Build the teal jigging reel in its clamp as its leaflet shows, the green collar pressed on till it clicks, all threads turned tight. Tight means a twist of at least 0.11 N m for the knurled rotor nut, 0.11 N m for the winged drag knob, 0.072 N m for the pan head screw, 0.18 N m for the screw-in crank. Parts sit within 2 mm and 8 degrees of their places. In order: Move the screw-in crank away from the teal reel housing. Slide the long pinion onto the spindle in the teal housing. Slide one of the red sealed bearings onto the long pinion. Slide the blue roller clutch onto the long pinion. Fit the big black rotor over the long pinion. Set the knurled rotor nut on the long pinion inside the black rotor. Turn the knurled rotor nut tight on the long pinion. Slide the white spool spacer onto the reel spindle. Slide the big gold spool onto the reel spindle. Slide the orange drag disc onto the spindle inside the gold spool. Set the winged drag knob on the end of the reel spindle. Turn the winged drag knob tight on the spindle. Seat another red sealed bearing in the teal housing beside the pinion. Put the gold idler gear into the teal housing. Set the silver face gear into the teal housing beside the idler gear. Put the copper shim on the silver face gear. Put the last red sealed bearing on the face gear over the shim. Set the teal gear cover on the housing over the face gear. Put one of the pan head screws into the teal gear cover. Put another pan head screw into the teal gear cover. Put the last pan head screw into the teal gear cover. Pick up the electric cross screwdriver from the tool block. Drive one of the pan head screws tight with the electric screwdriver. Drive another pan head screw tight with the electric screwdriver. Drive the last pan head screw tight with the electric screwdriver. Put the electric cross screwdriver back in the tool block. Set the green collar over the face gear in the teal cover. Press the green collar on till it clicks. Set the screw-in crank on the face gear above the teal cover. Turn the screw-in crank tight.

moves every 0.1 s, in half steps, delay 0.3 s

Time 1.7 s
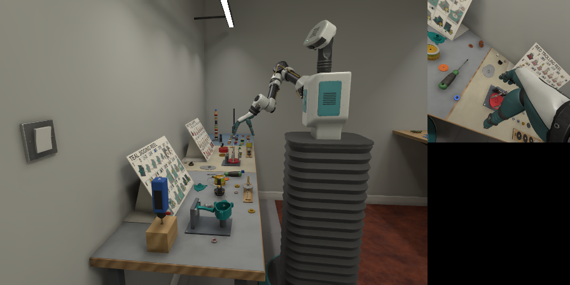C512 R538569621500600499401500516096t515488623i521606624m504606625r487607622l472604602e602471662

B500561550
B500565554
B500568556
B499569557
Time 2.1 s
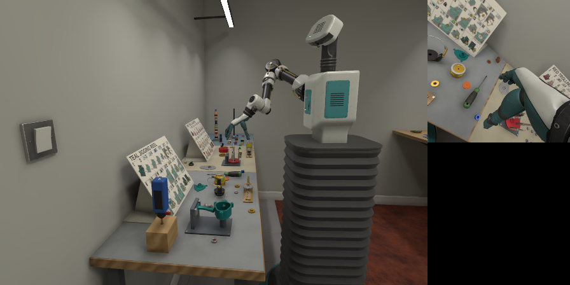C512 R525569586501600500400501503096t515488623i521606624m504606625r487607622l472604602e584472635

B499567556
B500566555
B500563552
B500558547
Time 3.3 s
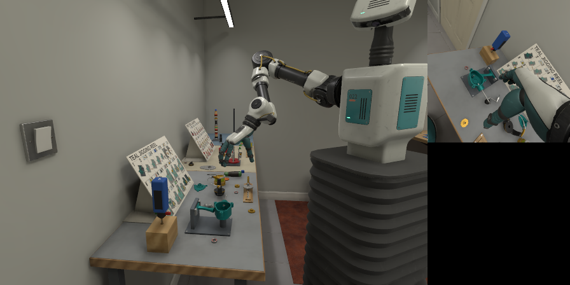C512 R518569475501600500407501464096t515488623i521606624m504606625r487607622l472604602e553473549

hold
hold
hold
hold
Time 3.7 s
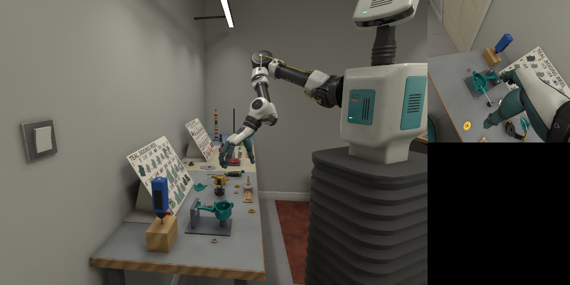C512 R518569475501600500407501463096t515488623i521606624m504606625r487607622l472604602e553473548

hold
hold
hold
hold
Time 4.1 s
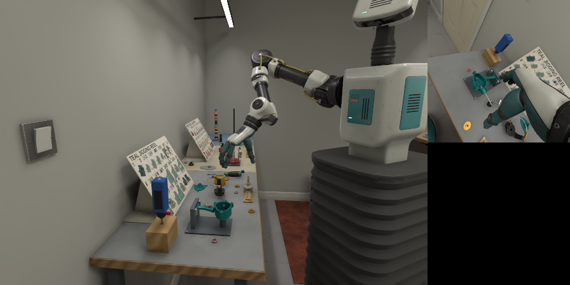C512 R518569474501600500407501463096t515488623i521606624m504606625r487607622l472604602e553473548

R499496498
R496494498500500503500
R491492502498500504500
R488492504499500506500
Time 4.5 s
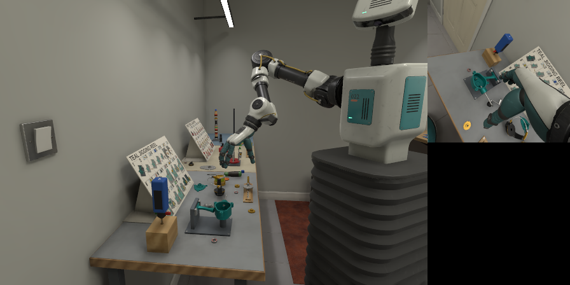C512 R518569474501600500407501463096t515488623i521606624m504606625r487607622l472604602e553473548

R483490508498500507500
R480490510498502507500
R479488511496502508500
R477488516497502510500
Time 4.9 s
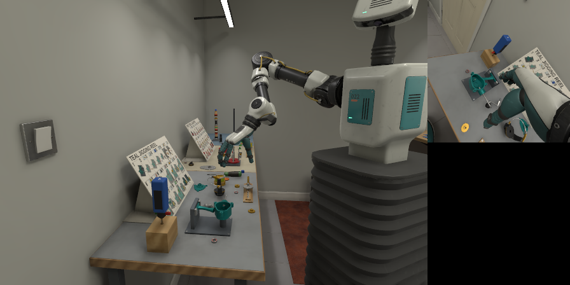C512 R516568475498600499407498463096t515488623i521606624m504606625r487607622l472604602e555475551

R475488517496502511500
R473488521496502511500
R470488523496504511500
R470490526497504512500
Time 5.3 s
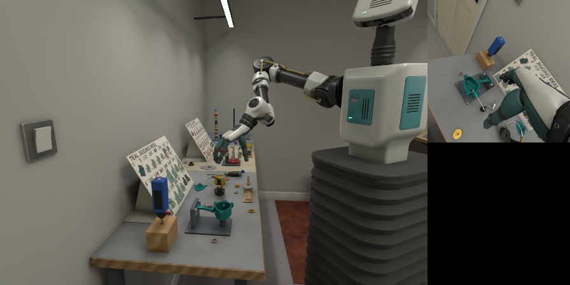C512 R511566478492600497407492464096t515488623i521606624m504606625r487607622l472604602e559482558

R469492529497504512500
R469494532497506512500
R470496533497506512500
R471500535500506513500
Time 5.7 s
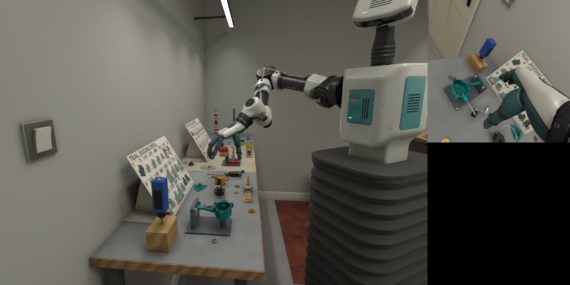C512 R504564483484599494407483467096t515488623i521606624m504606625r487607622l472604602e565493565

R474504535499508511500
R477508536499508511500
R478514534499508511500
R481518535500508510500
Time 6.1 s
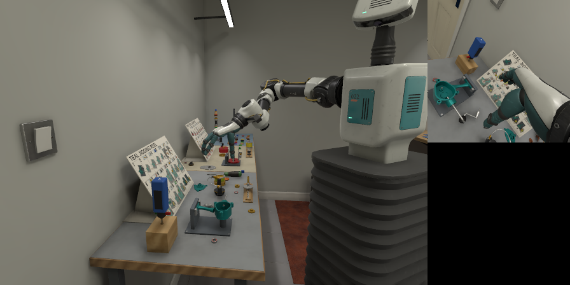C512 R498564491476597494408475471096t515488623i521606624m504606625r487607622l472604602e572508570

R482524532500510507500e548606491
R484528528499510506500e543604480
R485530527500512503500e538596473
R485530527498516501500
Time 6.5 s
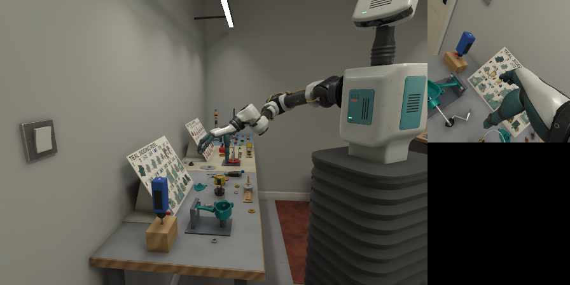C512 R494567498470595494408469476096t515488623i521606624m504606625r487607622l472604602e582529571

R485532527497522500500
R485532527495528496500
R487534520494530492500
R491536512493530488500
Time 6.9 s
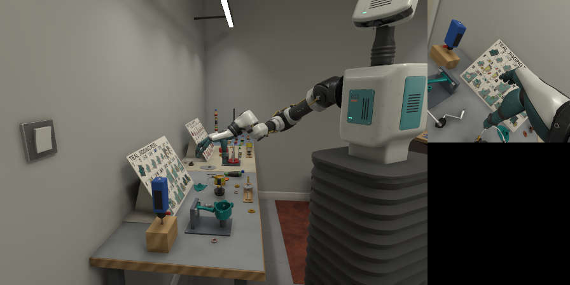C512 R491573505468594496407467485096t515488623i521606624m504606625r487607622l472604602e588549564

R496538501490530487500
R498536494490530487500
R499530488490530487500
R499522486490534490500
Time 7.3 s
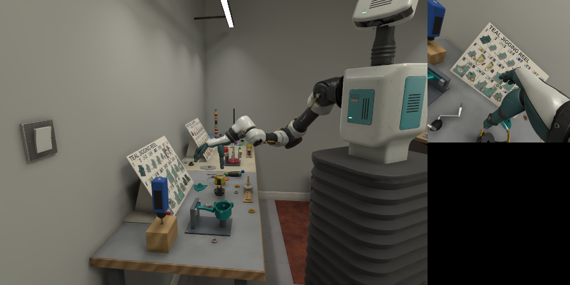C512 R489581509473596497404473506096t515488623i521606624m504606625r487607622l472604602e590566549

R502516486490538493500
R503508485491540495500
R505504484491540495500
R507502480491540495500
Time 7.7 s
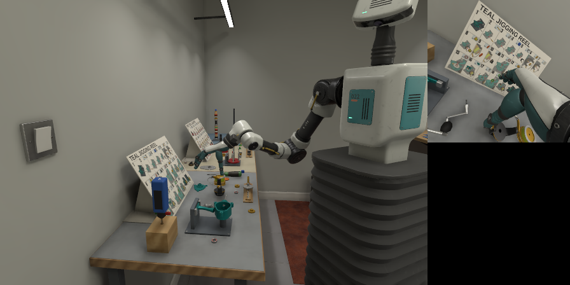C512 R489587507479598495406482529096t515488623i521606624m504606625r487607622l472604602e589578530

R510500474491538495500
R514498472492534496500
R514496469492530496500
R514496469494528495500
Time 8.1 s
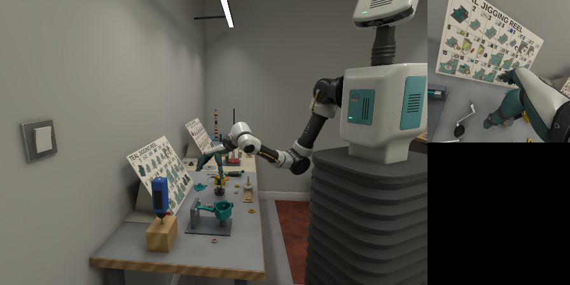C512 R490588503482598494417488554096t515488623i521606624m504606625r487607622l472604602e586583512

R514494469494526495500
R515492471494522495500
R515492473495518494500
R514492476496516495500
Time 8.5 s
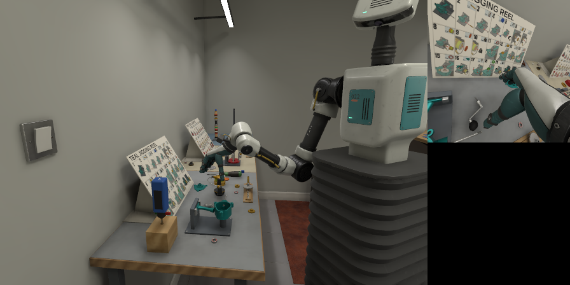C512 R492588497483598492430494571096t515488623i521606624m504606625r487607622l472604602e584584498

R511494479498512497500
R509494483496510498500
R506494488
R505496494499504498500
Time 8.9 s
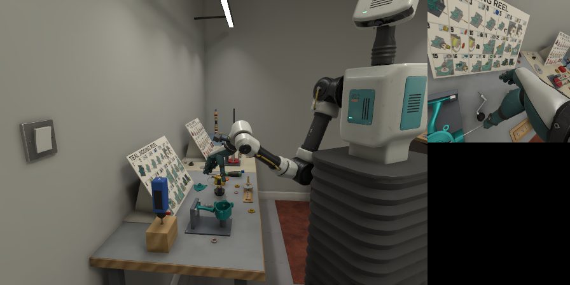C512 R495587492485598491439499579096t515488623i521606624m504606625r487607622l472604602e583584489

hold
hold
hold
hold
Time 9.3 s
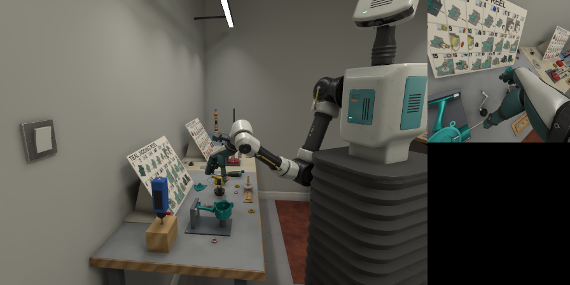C512 R496587491486598490443500582096t515488623i521606624m504606625r487607622l472604602e583583487

R502494499
R503492498
hold
hold
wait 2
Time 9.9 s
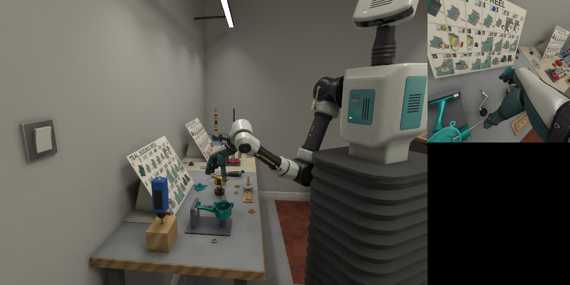C512 R496586490486598490443500582096t515488623i521606624m504606625r487607622l472604602e583583487

Rr500498500
Ri501500500m501500500r500475500l501490505
Ri502500500m502500500r501445484l504460505
Ri502500500r502442458l507438483
Rr502465448l506450456
Rr501490464l503479457
Rl500499478
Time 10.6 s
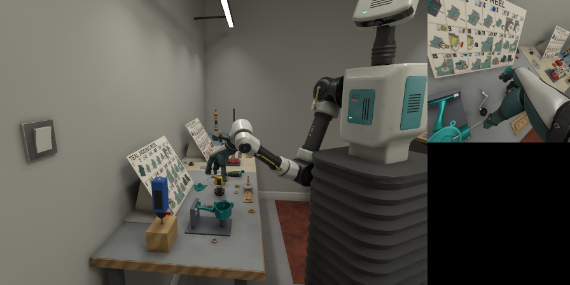C512 R496586490486599490443500582096t515488623i523605624m505606625r488561613l475574609e583583487

Rl500501494
R500504500502502499500t500506501i500491501m500493500l500500496
R489536509507512492500t500512501i500485501m500488500
R477568520510522487500t500513501i501487500m500488500
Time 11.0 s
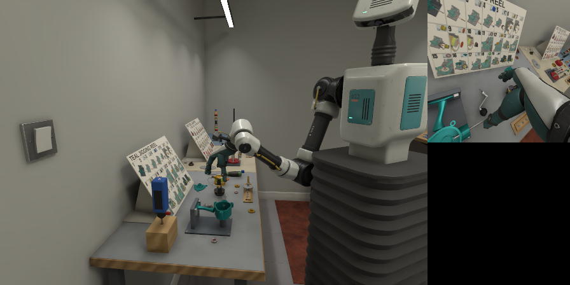C512 R496586490486599490443500582096t515488623i523606624m506606625r490540567l478539563e583583487

R472588526513526485500t500513500i501489500m500488500
R475584527515524486500t500513500i500488500m500488500
R482566519511520489500t500513500i500488500m500488500
R490540513508514494500t500512500i500488500m500488500
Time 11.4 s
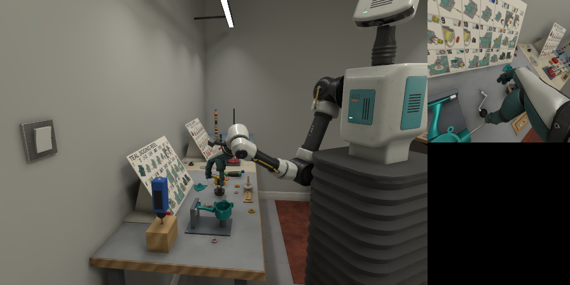C512 R493595493491600495451500587076t515501624i524590625m506594625r490540567l478539560e580583488

R496518505t500510500i500489500m501488500
R501502502502502499500t500509500i500495500m501489500
Rt500502500i500497500m500495500
Rt500503500m500497500
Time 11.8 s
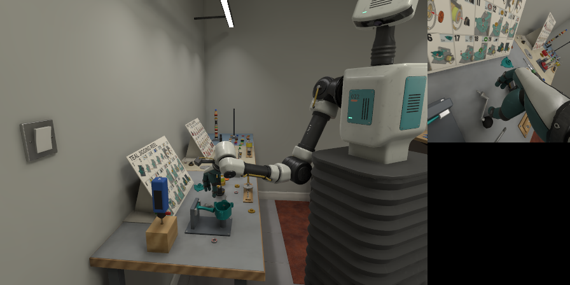C512 R490608497499600503462497592045t515516624i524575625m506578625r490540567l478539560e577581488

Rt500503499i500497499m500497499r500500499
R496514498t500503500i500499500m500499500
R487540500t501510498i499495499m500495498r500500498l501501499
R486554501t500501500i500501500m499500500r501500500l501500500
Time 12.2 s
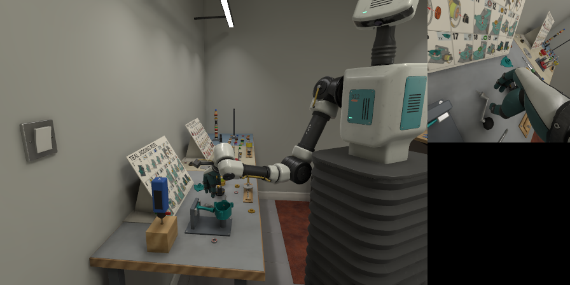C512 R490608498499600503462497592033t515522624i524570625m506570625r490540567l478539560e576581488

R490548503498498501500t500498500m500502500
R497536500t499496501m500503501r500500501
R502526499
R503516498
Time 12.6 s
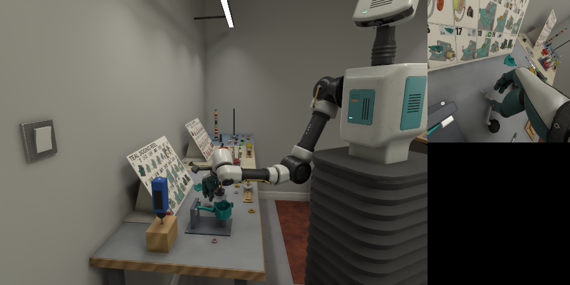C512 R487616498499600503462497592025t516528624i523568625m506567624r490540566l479539559e576581488

R502508499
R502504499
hold
hold
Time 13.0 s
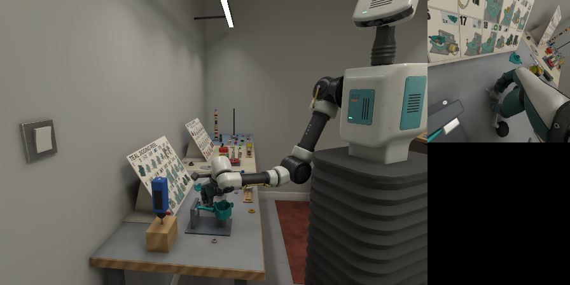C512 R487622498499600503461497592030t515525624i524570625m506569625r490540566l479539560e577581489

Rt501505500i500496500m500495500
hold
Rt501506500m500495500
Rt500505500i500496500m500495500
Rt500505500m500495500
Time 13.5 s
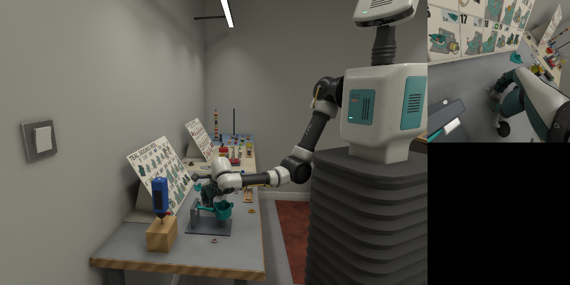C512 R487622498498600502461497592026t515526624i524567625m506567625r490540566l479539560e577581489

Rt500505500i500496500m500495500
Rt500506499i500496500m500495500
Rt500506499i500496500m500495500
Rt500502499i500498500m500500499
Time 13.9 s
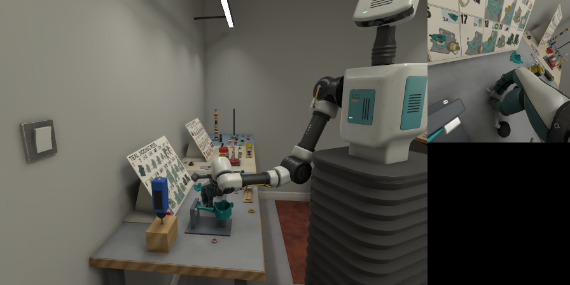C512 R487622498498600502461497592017t515530625i524563625m506560625r490540566l479539560e577581489

Rt501513496i499496498m500495497r500500499l500501499
Rt503525490i498491496m499489494r500500497l500500497
Rt504532486i497487495m499485493
Ri498486495r500500497l501500497
Rt503529487i498486495r500500497
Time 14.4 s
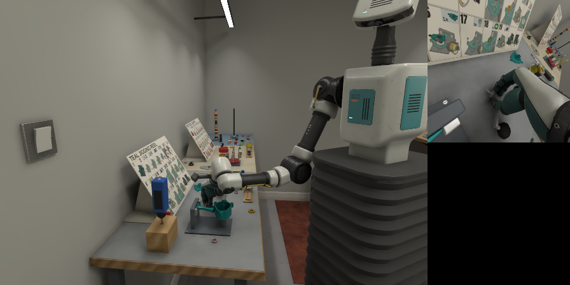C512 R487622498499600502461497592011t515533624i524560625m506558625r490540565l479539558e577581489

Rr500500497l501501498
Rr500500497l500500498
hold
Rr500501497l500500498
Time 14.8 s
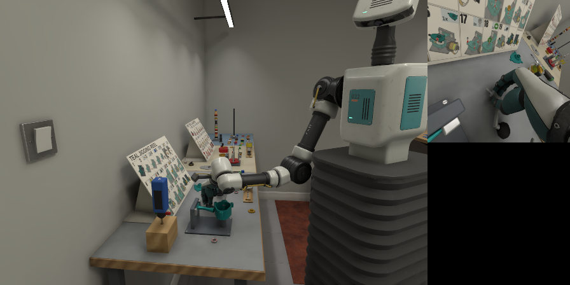C512 R487622498499600503461497592010t515534624i524560625m507557625r490540561l479540555e577581489

R500488500
R497474500
R493468500501496502500t503525490i498488496m498487494r500501498l500501499
R492476499501490502500t502520493i498490497m498490495
R490486500502482499500l500501499
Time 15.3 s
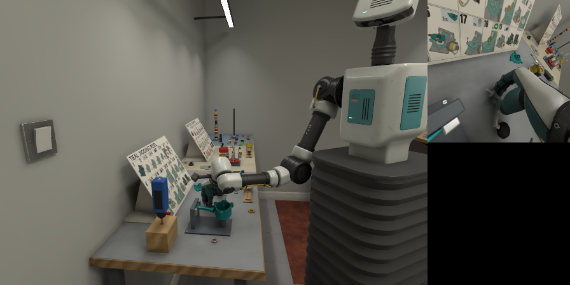C512 R487620498499600503461497592010t515534624i524560625m507557625r490541558l479539553e576581489

R488490501500472500500r499501499l500501499
R487492500500466500500l500501499
R487494500500462500500
R489496499500462500500
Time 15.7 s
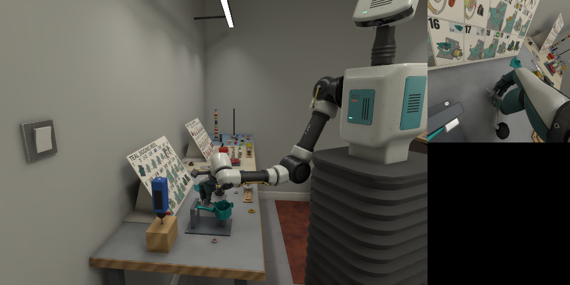C512 R484617498498600503451497587010t515534624i523561625m506557625r490542556l478541551e576581490

R490496500500464500500
R490496500500468500500
R490496500500468500500
R492496499498468501500
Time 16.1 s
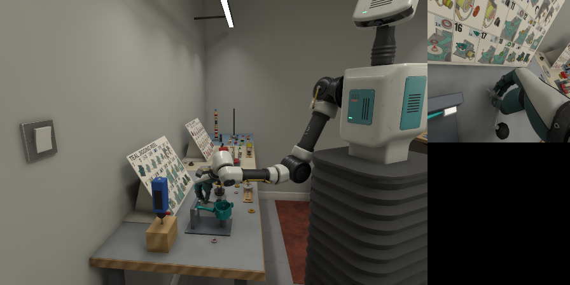C512 R482617498498600502431497572010t515534624i523561625m506557625r490542556l478542551e578582494

R492496499500468503500
R492496499501470502500
R490496500500470500500
R489494499500468500500
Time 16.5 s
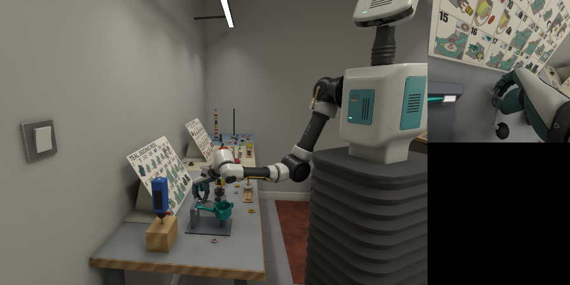C512 R479617498497600502417497555010t515534624i523561625m506557625r490542556l478542551e580583499

R490496500500468500500t501521492i499490496r500501500
R490496500500468500500
R490496500498468501500
R490498500498466501500
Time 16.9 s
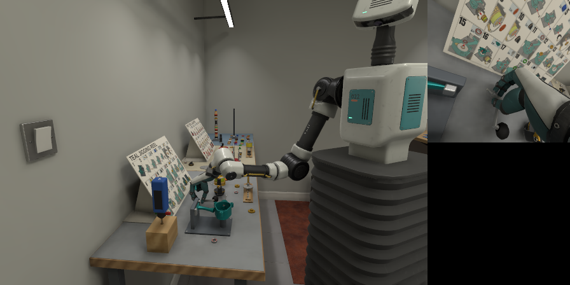C512 R477617498497600502407497536010t515534624i523560625m506557625r490543556l478542551e580582504

R490498497500466500500
R489500499500468500500
R492502499500472500500m500491496
R496508501500480500500
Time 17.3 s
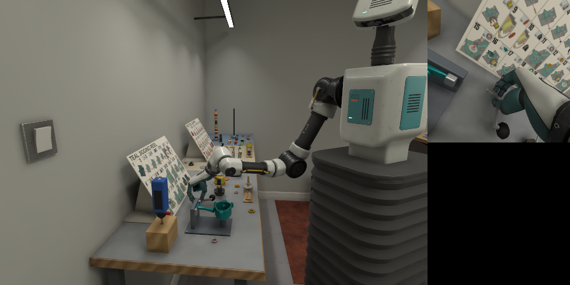C512 R475617499497600500401497514010t515534624i523560625m506557625r490543556l478542551e579581510

R499514498500488500500
R502516499
R502514499
R502508499
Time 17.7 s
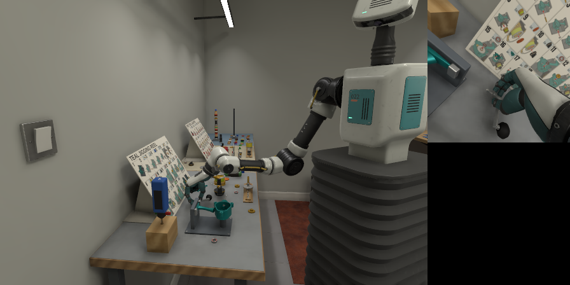C512 R473619499497600500400497499010t515534624i523560625m506557625r490543556l478542551e578580513

hold
hold
Rt501519493i499491497
R502498499t500509497i499496499m500495498
